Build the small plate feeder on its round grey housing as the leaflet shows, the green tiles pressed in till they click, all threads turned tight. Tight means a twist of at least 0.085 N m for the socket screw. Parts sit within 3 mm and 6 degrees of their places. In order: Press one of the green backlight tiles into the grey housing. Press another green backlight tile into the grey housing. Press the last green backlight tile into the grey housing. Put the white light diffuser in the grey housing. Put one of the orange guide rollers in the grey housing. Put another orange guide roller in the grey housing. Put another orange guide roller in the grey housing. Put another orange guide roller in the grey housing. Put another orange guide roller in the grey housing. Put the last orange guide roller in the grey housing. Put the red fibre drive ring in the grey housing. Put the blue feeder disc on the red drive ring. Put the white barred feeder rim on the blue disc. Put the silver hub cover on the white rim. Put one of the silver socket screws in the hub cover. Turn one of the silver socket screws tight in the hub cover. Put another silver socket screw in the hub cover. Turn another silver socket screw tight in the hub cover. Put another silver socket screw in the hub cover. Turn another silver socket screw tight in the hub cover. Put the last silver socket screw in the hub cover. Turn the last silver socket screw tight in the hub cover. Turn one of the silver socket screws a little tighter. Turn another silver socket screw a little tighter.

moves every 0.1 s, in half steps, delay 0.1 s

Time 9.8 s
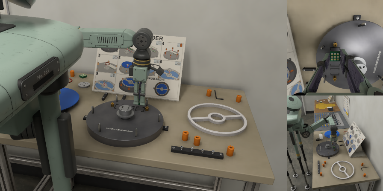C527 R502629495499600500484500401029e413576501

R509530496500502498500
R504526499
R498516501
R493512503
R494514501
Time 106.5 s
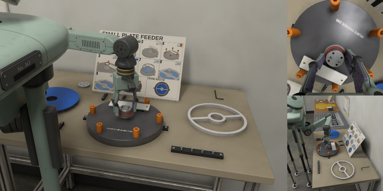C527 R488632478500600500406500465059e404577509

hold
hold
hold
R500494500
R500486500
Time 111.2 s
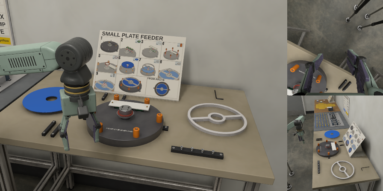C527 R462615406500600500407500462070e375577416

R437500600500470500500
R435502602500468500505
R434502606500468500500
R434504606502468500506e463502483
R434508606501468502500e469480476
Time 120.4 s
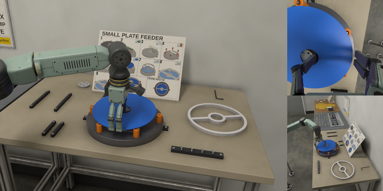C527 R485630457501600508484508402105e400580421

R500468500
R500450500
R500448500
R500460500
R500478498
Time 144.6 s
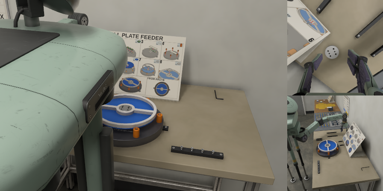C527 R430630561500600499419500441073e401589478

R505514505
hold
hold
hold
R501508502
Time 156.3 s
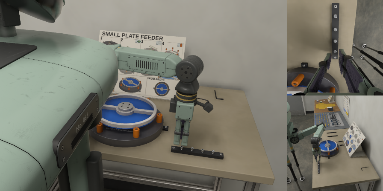C527 R538635438500600500484500401022e453580470

R500526500
R500520500
R500514500
R500508500
R500504500
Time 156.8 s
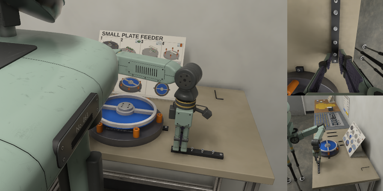C527 R538640438500600499484499401022e453583471

R500502500500500500484
hold
hold
hold
hold
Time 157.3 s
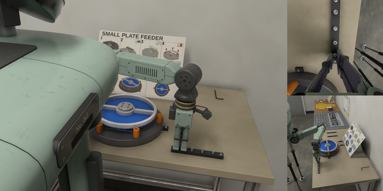C527 R538641438500600499484499401010e453583471

hold
R500498500
R500492500
R500484500
R497470503500492500500
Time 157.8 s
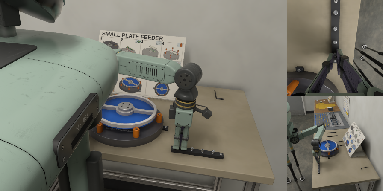C527 R538639438500600499484500401009e453582470

R492458508500482500500
R479454520500460502500
R468454531500438502500
R459456542500420500500e448488496
R454458545500410500500e444492495
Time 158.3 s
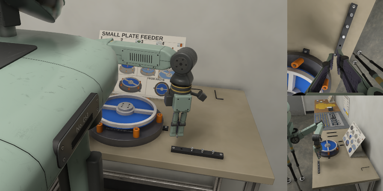C527 R532628443500600500520500402009e447575468

R452462548500406502500e442476486
R454462549501406502500e447486489
R454466545502406500500e451494490
R454472547500404500500
R454476547500408502500e452490487
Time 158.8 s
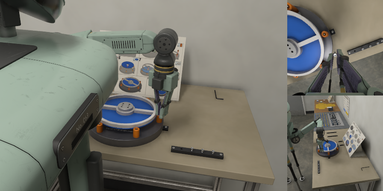C527 R518617457501600500592499462009e429571464

R452478546500406502500e456496487
R454486547500408502500e454484479
R454490547500408500500e459496484
R454492545500408500500e460502486
R454496547500406500500e461494483
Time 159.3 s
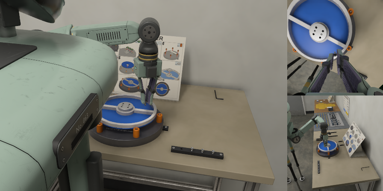C527 R506613468501600500592499539009e419570461

R454500547501406502497e466504488
R455502543500412502497e468502486
R465510535500430500497e473494483
R473514527502448500497e479492485
R484516515502470500497
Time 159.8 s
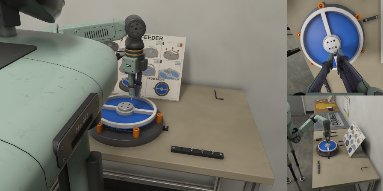C527 R495615479500600500538500593009e409570456

R495514505500488500497
R500508502500496502497
R500502500500500500497
R500500500500502500497
R500500500500500500500
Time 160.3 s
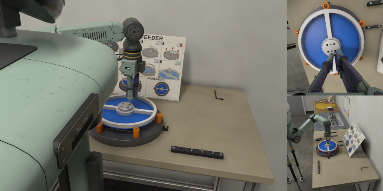C527 R493617480500600500529500596009e408570455

hold
R502506500
R501512502
R501516502
R500516500
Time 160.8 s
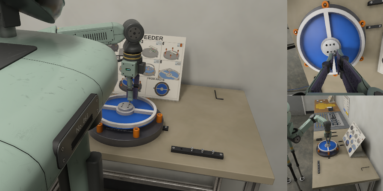C527 R494619480500600500529500596009e408570456

R500514500
R500514500500500500497
R500514500500500500497
R500514500
R500508500500500500497
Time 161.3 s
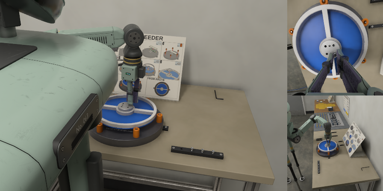C527 R494623480500600500529500596009e407572456

R500504500500500500497
R500504500500500500497
R500504500500500500497
R500504500500508500497
R499504498500548500497
R497502495498590500497
R495502495498610500500e497548520
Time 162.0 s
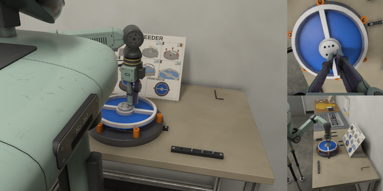C527 R494623480500600501551500586009e407575458

R495502497500614500500
R497502497502616500500e498522508
R496500499502614500500e498508501
R496500501500614500500e495498497
R495500503500616500500e496504499
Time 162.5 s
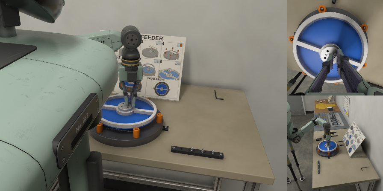C527 R492623479500600500600500509009e406582460

R495500503500614500500e495498497
R497498505500614500500e496502499
R497500505500614500500e497496497
R499500506500612500500e500504502
R498500508500612500500e500498500
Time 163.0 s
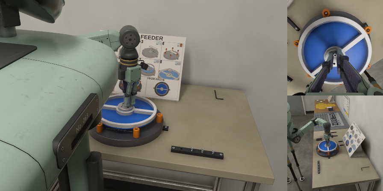C527 R491623480500600500547500412009e405582460

R500500508500614500500e502500500
R502500509500612500500e502494499
R502498509500614498500e505504503
R504498507500612498500e502498500
R504498507502610499500e502498500
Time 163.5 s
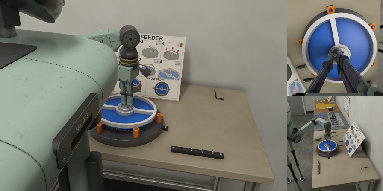C527 R491623481500600499445499416009e405582460

R507498506502614499500e505500503
R507498506500612500500e507500504
R507498504500614500500e509506506
R507498504502612499500e506498501
R508498502502614499500e506496501
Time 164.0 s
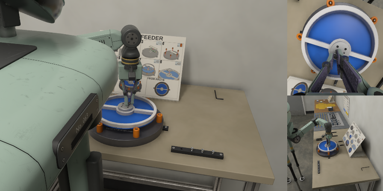C527 R492624482500600499400499496009e407583461

R508498500502612499500e504492499
R506498499500612498500e505504503
R506498499500606498500
R504496499500566498500
R504494501
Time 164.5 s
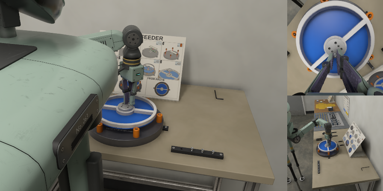C527 R493624481500600499447500585009e408584462

R503492503502504500500
hold
hold
R503494503500498498510
R503494503500498498507
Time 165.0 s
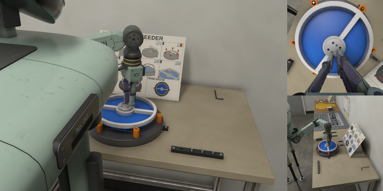C527 R493624481499600500456500590009e408585462

hold
R500498500
R498500500500492500500
R498502501500450500500
R497504503500406500500
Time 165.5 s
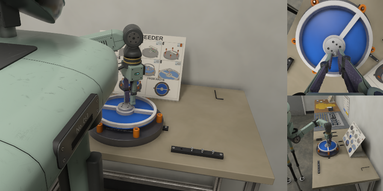C527 R494623482500600500454500589016e409585462

R495502505500388500500
R495500505500382500500e491452477
R493500503500382500500
R494500501500382500500e493472484
R494500499500384500500e494490492
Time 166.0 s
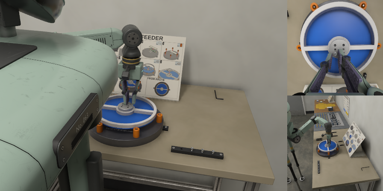C527 R492623482500600500400500509016e407574457

R492500498500384500500e492506498
R495500497500382500500e493502496
R495500495500382500500e494504499
R497498493500384500500e496504501
R499500494500384500500e496500499
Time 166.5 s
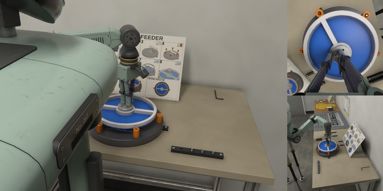C527 R491623482500600500448500415016e405574456

R499500494500382500500e498504500
R499500494500384500500e499498498
R501500494500384500500e501504502
R503500495500382500500e504498501
R505500497500386500500e504498501
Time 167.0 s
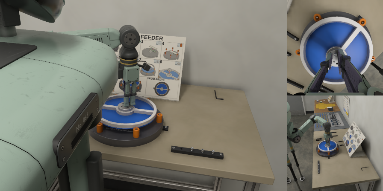C527 R491623480500600500562500421016e404574456

R505500497500384500500e505502503
R507500497500382500500e506496501
R506500499500384500500e507502506
R506500499500382500500e506494501
R506500501500392500490e505502503
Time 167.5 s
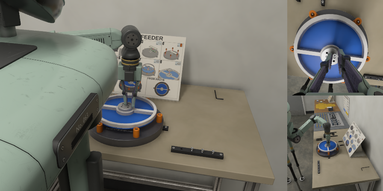C527 R492623479500600500600500509016e406574457

R504500501500434500500e504510507
R502500500500476500500
hold
hold
hold
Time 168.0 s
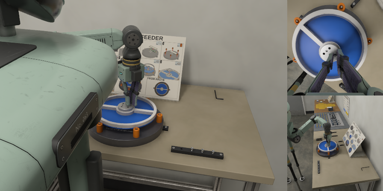C527 R493623479499600500582500557009e406574457

R501500502500510498500
R500500500500550498500
R498500500500594498500
R496500501500616500500
R496500501500620500500e498524508
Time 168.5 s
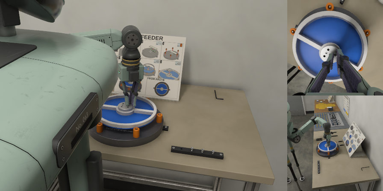C527 R492623479500600500599500514009e406581460

R495500503500618500500e497516503
R497500505500620498500e497500497
R497500505500620500500e498502500
R498500508500618500500e497496497
R498500508500616500500e498502500
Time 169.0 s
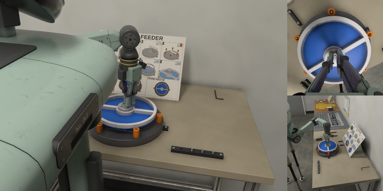C527 R491623479500600500565500424009e405582460

R500500508500618498500e499496498
R502500509500618498500e501504502
R502500509500616500500e502498500
R504500507500618500500e505502503
R506500508500616498500e504496501
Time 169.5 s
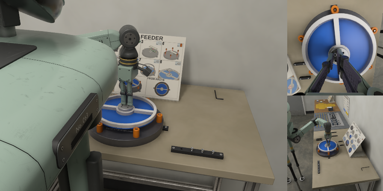C527 R491623481500600499453499412009e406582460

R507500506500618498500e505502503
R507500506502618499500e504496501
R507500504502618499500e507506506
R508500502500618498500e506496501
R508500502500616500500e505502503
